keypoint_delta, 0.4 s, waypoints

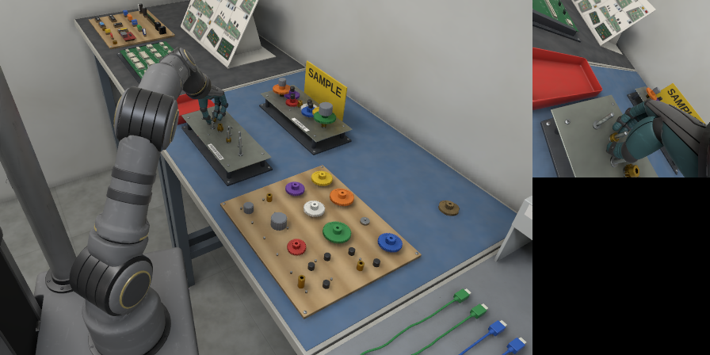R -130 621 993, 0 100 0, 63 0 77, 18, tips 12 24 105, 20 54 105, 5 54 105. Base. Camera 669, 1 64 77, 100 -1 0

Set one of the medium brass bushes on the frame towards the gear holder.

R503471494497501497503501504t500500500i500501500m500500500 B500500500
